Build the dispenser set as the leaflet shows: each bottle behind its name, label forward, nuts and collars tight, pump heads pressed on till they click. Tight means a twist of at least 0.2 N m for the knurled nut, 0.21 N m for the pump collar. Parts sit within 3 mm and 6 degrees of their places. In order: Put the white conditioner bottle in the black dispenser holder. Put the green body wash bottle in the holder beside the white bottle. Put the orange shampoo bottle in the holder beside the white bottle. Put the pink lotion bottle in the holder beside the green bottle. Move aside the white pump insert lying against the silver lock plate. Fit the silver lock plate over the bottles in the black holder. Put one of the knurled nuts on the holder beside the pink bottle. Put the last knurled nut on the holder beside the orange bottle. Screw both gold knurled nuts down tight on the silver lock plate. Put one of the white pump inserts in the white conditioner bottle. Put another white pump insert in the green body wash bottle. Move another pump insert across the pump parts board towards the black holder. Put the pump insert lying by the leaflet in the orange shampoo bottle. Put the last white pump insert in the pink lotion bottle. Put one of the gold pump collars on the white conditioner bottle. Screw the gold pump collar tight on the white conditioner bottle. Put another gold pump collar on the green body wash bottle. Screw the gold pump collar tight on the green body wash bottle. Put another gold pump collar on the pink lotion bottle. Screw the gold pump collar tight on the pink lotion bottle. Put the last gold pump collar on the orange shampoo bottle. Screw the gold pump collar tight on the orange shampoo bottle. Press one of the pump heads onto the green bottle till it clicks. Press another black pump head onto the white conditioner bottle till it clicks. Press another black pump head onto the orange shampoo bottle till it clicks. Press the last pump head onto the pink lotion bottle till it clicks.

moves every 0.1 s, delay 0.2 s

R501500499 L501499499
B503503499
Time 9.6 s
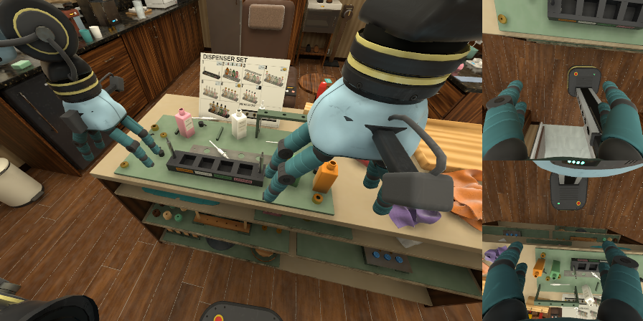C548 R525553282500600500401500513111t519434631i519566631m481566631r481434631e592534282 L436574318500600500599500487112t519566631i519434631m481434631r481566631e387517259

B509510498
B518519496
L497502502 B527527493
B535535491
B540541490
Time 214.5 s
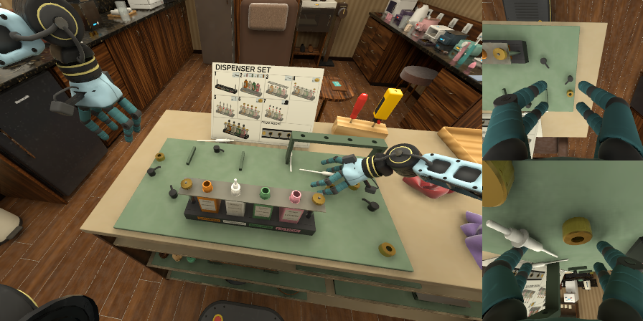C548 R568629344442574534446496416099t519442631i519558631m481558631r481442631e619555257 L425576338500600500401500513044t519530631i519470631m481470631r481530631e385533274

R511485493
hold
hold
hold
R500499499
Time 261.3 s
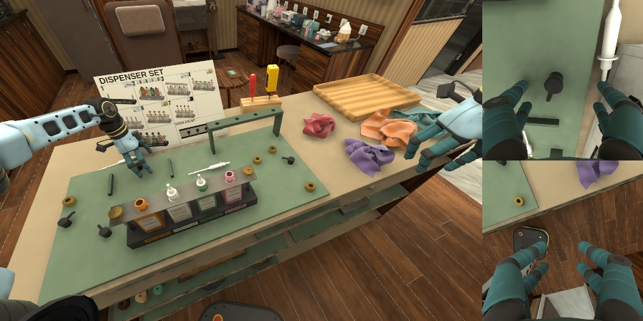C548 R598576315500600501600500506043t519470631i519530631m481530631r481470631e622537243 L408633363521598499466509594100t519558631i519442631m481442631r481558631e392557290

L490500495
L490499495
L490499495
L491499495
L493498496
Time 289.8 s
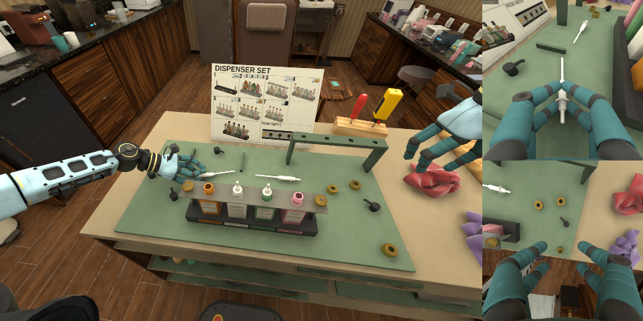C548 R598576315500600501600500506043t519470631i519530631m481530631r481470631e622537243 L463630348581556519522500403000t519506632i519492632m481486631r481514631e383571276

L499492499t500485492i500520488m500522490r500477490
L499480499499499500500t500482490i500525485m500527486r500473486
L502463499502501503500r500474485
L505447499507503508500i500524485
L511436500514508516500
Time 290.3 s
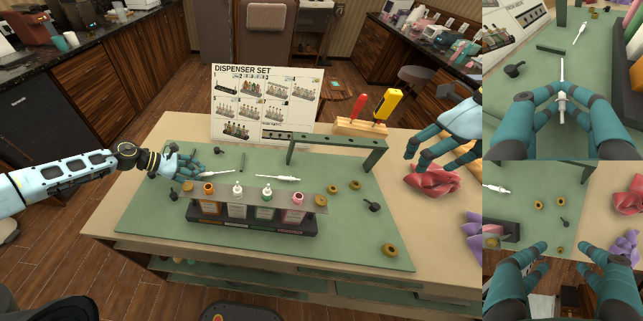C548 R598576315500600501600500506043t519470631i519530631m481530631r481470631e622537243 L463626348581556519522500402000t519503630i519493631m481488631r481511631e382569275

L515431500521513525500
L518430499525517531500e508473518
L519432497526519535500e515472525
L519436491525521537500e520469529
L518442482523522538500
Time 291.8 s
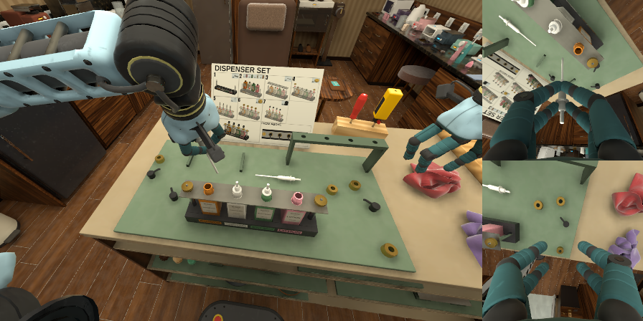C548 R598576315500600501600500506043t519470631i519530631m481530631r481470631e621537243 L479567315488590543411509456000t519503630i519493631m481488631r481511631e410527296

Le507493499
L499500497499501501500
hold
hold
hold
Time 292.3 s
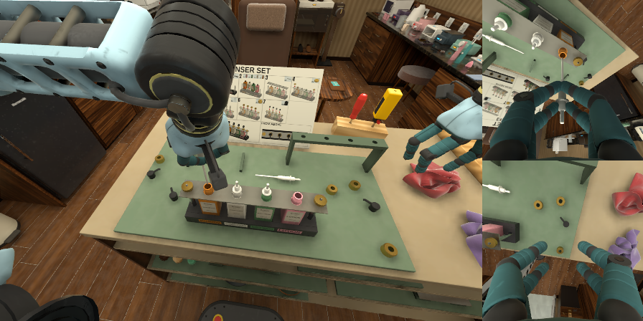C548 R598576315500600501600500506043t519470631i519530631m481530631r481470631e621537243 L479566311482589543408500461000t519503630i519493631m481488631r481511631e414523295

L499500499
hold
hold
L498500499
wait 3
L499500498497500498500
L499501498494500497500
L499502498494500497500
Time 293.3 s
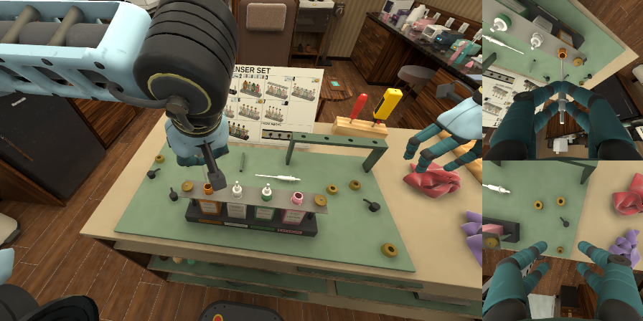C548 R598576315500600501600500506043t519470631i519530631m481530631r481470631e621537243 L479567311482589542408500461000t519503630i519493631m481488631r481511631e413523295

L499504498
L499509498
L499515498
L499527499
L499536499
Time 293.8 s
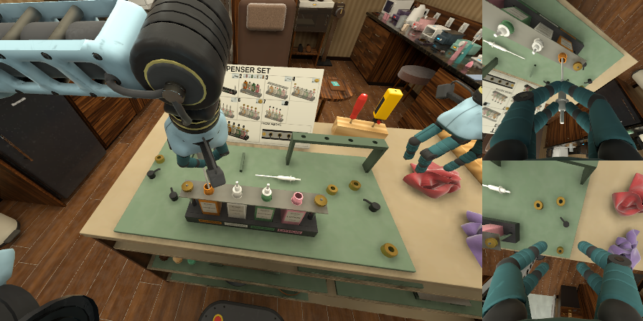C548 R598576315500600501600500506043t519470631i519530631m481530631r481470631e621537243 L479569311484592537408500461000t519503630i519493631m481488631r481511631e412525296

L499541499
L498539499
L499500500500500500500r500475487
L498501505500500499500t500486492i500522487m500524490r500478490
Lt500494496i500512494m500516496r500486496
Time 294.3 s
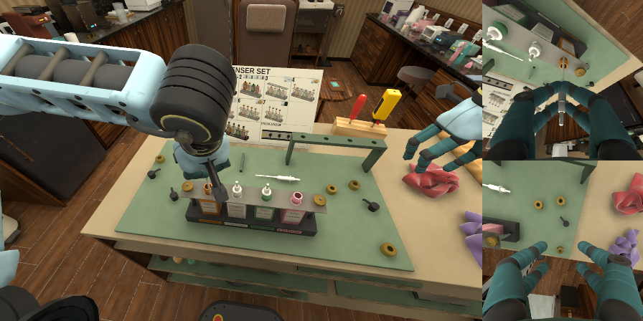C548 R598577315500600501600500506043t519470631i519530631m481530631r481470631e621538245 L480576312484590541408501461000t519503630i519493631m481488629r481510629e412528299

Lt500503500i500502499m500507500r500495501
Lt500505501i500499501m500504501r500498502
L499501497m500505500r500497501
Lm500507499
L499500499m500507499r500496500
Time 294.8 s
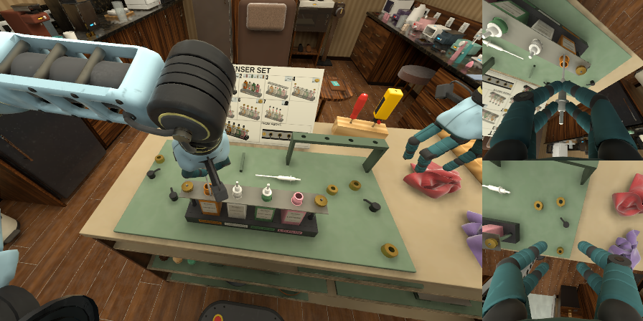C548 R598576315500600501600500506043t519470631i519530631m481530631r481470631e622537243 L480575312484590541408502461000t519508631i519492631m481487632r481511631e412527297

L499499500m500508498
L498498500499500500500m500509497r500495499
Lm500510497r500494499
Lm500510496r500492498
Lm500511496r500491497
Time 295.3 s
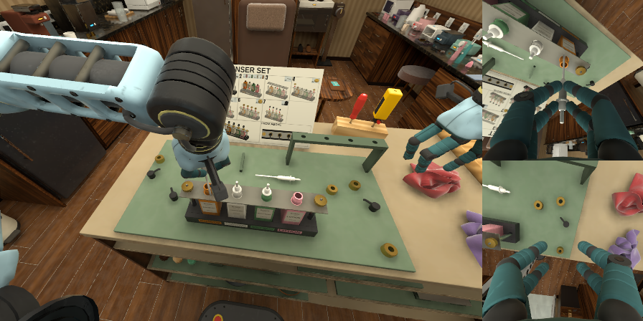C548 R598576315500600501600500506043t519470631i519530631m481530631r481470631e621537243 L480575311484590540408501461000t519508631i519492632m481487633r481512633e412527297

R499499499 Lm500511495
Lt500496500i500504500m500509497
L499498499t500496498i500507497m500512495r500487495
L499496499t500490495i500515492m500520491r500479490
L499493499t500486491i500523485m500529484r500470483
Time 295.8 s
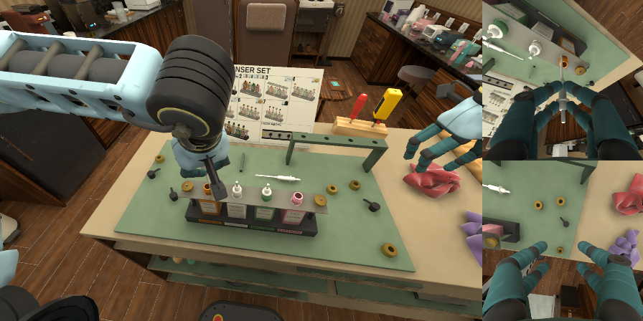C548 R598576315500600501600500506043t519470631i519530631m481530631r481470631e621537243 L479575311484590540408501461000t519507631i519493632m481488633r481513633e412527297

L499490499t500484491i500525484m500531482r500468481
L499486499e501492496
L499484499t500485492i500524485e500488494
L499485499e500487493
L499488498e500489493
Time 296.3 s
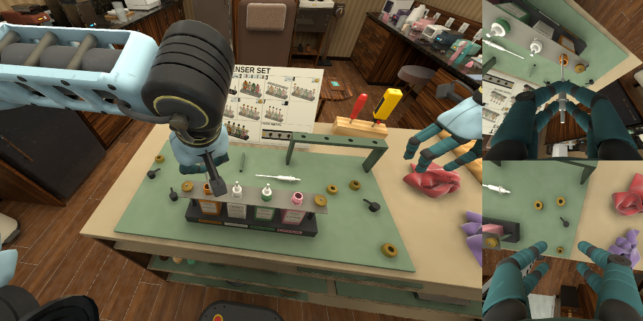C548 R598576315500600501600500506043t519470631i519530631m481530631r481470631e621537243 L479571311484590540408501461000t519505630i519495630m481489633r481511632e412525296

L499493499e500493495
L499496499
hold
hold
hold
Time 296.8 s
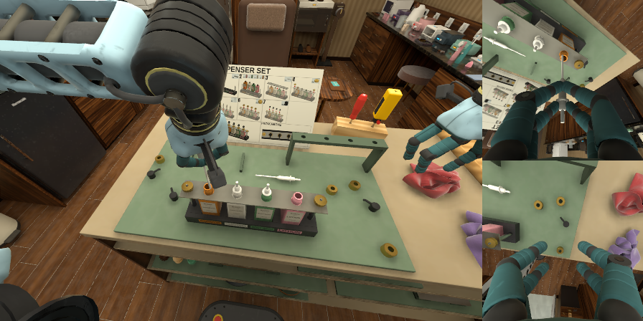C548 R598576315500600501600500506043t519470631i519530631m481530631r481470631e621537243 L479567311484590540408501461000t519505630i519495630m481489633r481511632e412522294

L499500498502500501500
L499500498504500502500
L499501498506500504500
L499501498507500504500e508489497
L500501497507500504500
L499500497506500503500e507486493
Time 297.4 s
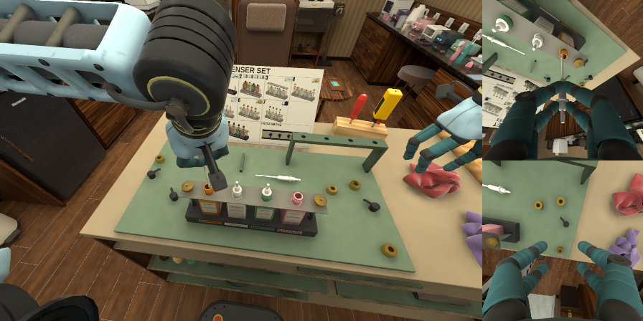C548 R598576315500600501600500506043t519470631i519530631m481530631r481470631e621537243 L479568311482588544408500461000t519505630i519495630m481489633r481511632e414520294

L499500498504500502500
hold
hold
hold
hold
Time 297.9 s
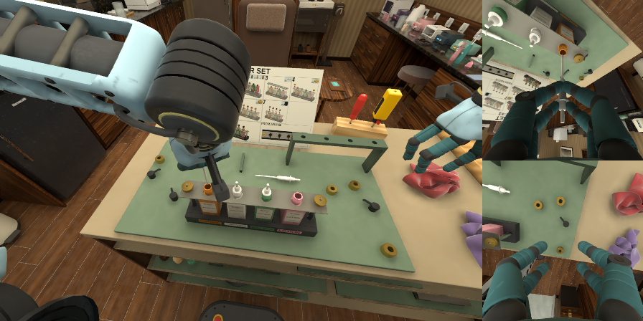C548 R598577315500600501600500506043t519470631i519530631m481530631r481470631e621537243 L479568311479584550408500461000t519505630i519495630m481489633r481511632e415517292

L499500498
L499502498
L498505498501500501500
L498506498
L499507499
L499507499
L499507499
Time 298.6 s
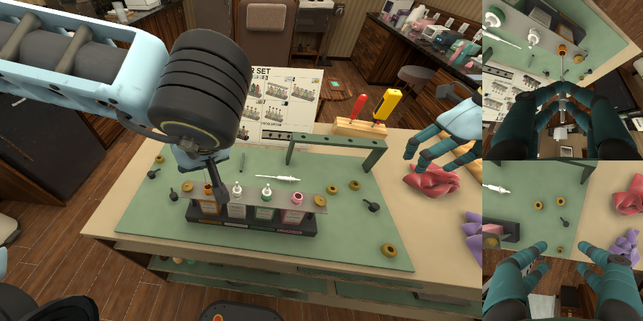C548 R598577315500600501600500506043t519470631i519530631m481530631r481470631e621537243 L479569311478583550408499461000t519505630i519495630m481489633r481511632e416517292

L499507499
L499507499
hold
hold
hold
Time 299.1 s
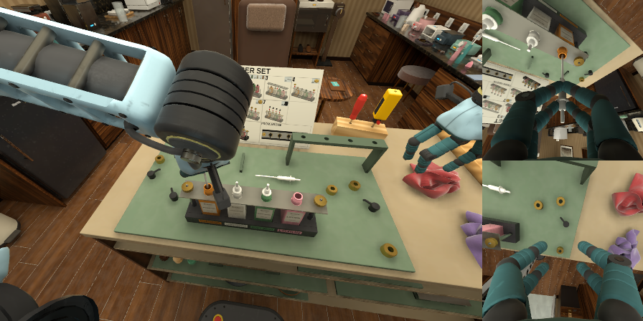C548 R598577315500600501600500506043t519470631i519530631m481530631r481470631e621537243 L479573311478583550408499461000t519505630i519495630m481489633r481511632e416518293

hold
L499505499
L499512499
L499521499499500499500
L499528498
L498531499
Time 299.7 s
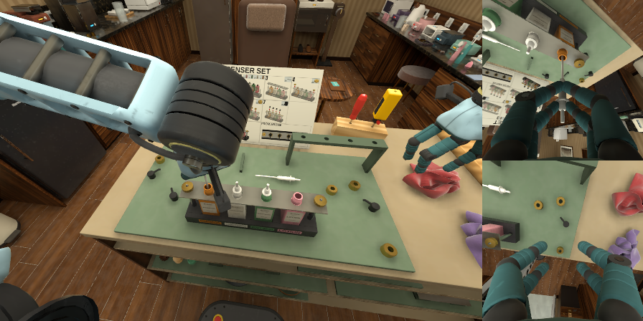C548 R598577315500600501600500506043t519470631i519530631m481530631r481470631e621537243 L479576311478584550408499461000t519505630i519495630m481489633r481511632e417519294

L498530499e504508507
L498524499
L499517498
L499509498
hold
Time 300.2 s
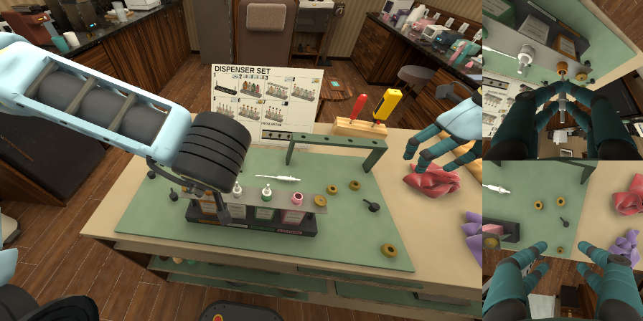C548 R598577315500600501600500506043t519470631i519530631m481530631r481470631e621537243 L479587311478584550408499461000t519505630i519495630m481489633r481511632e419523297

L499501499
hold
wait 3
L499499499501500500500
L499501500
L499503500
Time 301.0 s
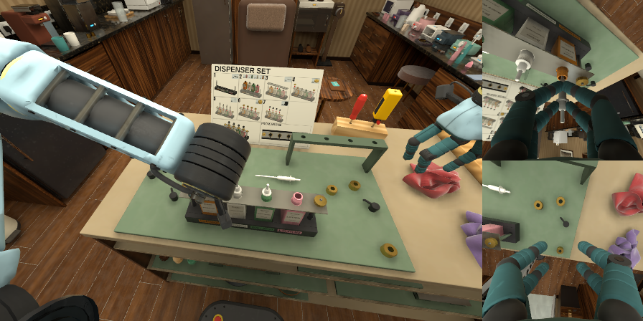C548 R598577315500600501600500506043t519470631i519530631m481530631r481470631e621537243 L479589311478584550408500461000t519505630i519495630m481489633r481511632e419523298

L499505499
L499506499
L499506499
L499506499
L499506499
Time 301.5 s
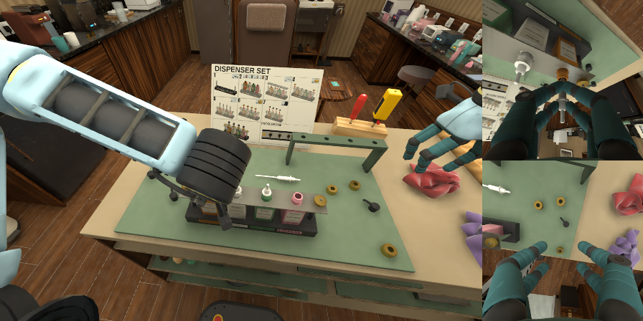C548 R598577315500600501600500506043t519470631i519530631m481530631r481470631e621537243 L479591311478584550408500461000t519505630i519495630m481489633r481511632e420524298

L499506499
L499506499
L499506499
L499506499
L499506499
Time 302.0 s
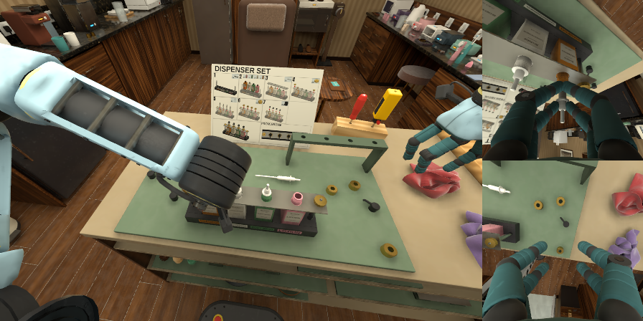C548 R598577315500600501600500506043t519470631i519530631m481530631r481470631e621537243 L479594311478584550408500461000t519505630i519495630m481489633r481511632e420525299

L499506499
L499506499
L499506499
L499506499
L499507499
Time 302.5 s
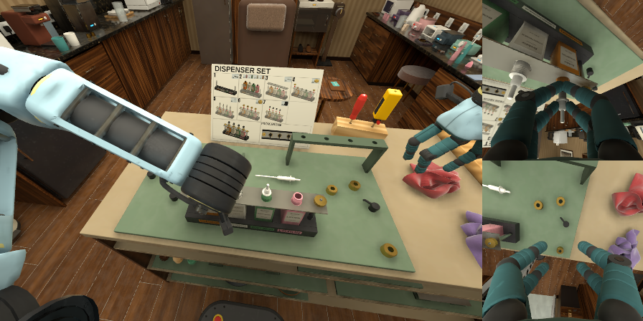C548 R598577315500600501600500506043t519470631i519530631m481530631r481470631e621537243 L479597311478584550408500461000t519505630i519495630m481489633r481511632e421526300

L499507499
L499506499
L499506499
L499505499
L499505498
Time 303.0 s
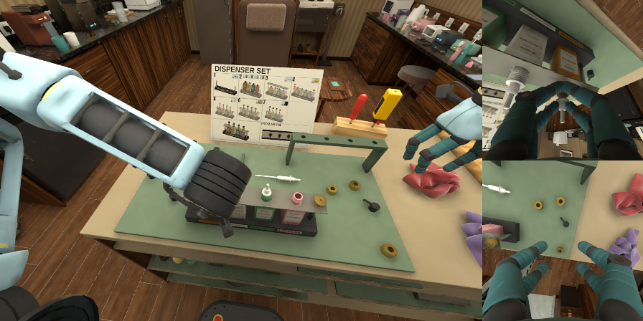C548 R598577315500600501600500506043t519470631i519530631m481530631r481470631e621537243 L480600311478584550408500461000t519505630i519495630m481489633r481511632e422527301

hold
L499502499
L499501499
hold
hold
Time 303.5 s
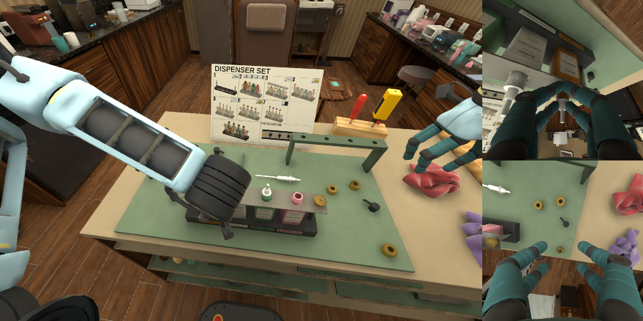C548 R598577315500600501600500506043t519470631i519530631m481530631r481470631e621537243 L480601311478584550408500461000t519505630i519495630m481489633r481511632e422528301

L498500499
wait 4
Lt500488493i500521487m500528484r500472484
L499500499500499499500t500498498i500507495m500514492r500486492
Lt500510501i500491500m500498498r500502498
Lt500513502i500485501m500492499r500508499
Lm500492499r500509499
Lm500493499
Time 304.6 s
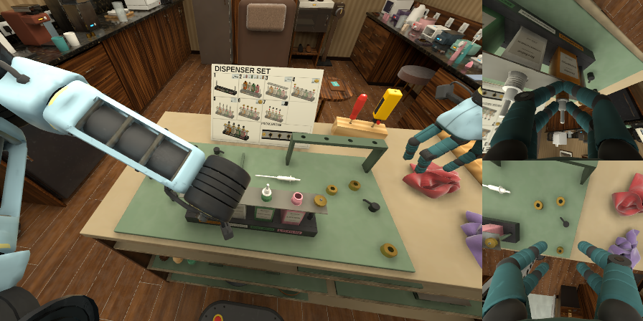C548 R598577315500600501600500506043t519470631i519530631m481530631r481470631e621537243 L479601311478584550408500460003t519511630i519492630m481487632r481513631e422528301

Lt500502500m500497500r500503500
hold
Lm500501500r500499500
Lm500501500
R494503502501496502500t500506500i500495500m500495500r500505500 L499493499500498498500
R487511506502490506500 L499481499500493495500
R476522513504482511500t500506500i500495500m500495500r500505500 L499465500499486491500
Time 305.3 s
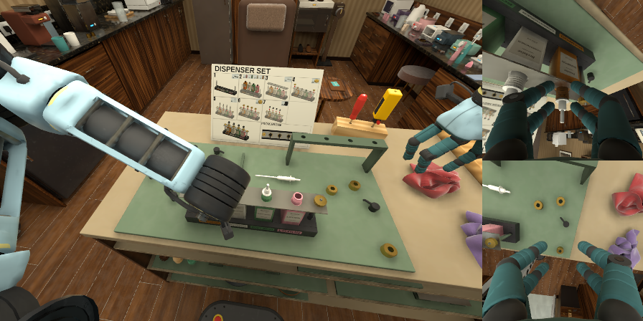C548 R598577315500600501600500506043t519470631i519530631m481530631r481470631e621538243 L479601311478584550408500460023t519519631i519480631m481480631r481520631e422528301

R466533519506473517500t500502500i500499500m500499500r500502500 L498450501498480487500
R458541524509467520500t500506498i500492498m500492498r500509498 L492444504498473483500
R454545527512464522500t500501500i500497500m500497500r500503500 L482447508497467480500e464493477
R452547528516463523500r500501500 L470459514496463479500e457502476
R451548529519464523500i500501501m500501501 L459474520495461479500e453512475
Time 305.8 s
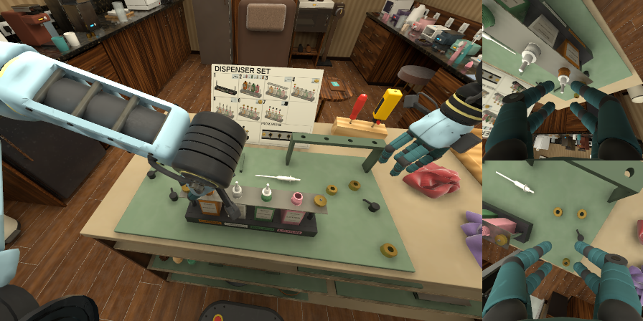C548 R586589322479598504590517539027t519479631i519522630m481522630r481478631e621542249 L478584312481588543423514438023t519519631i519480631m481480631r481520631e412524295

R451548528522465523500t500499500 L451487524494459480500
R451549529525466522500 L446495526494458482500
R453548528527469521500 L444499527493458484500
R456545526527472520500 L443501527493458486500
R463539522525477517500 L443502527492457487500
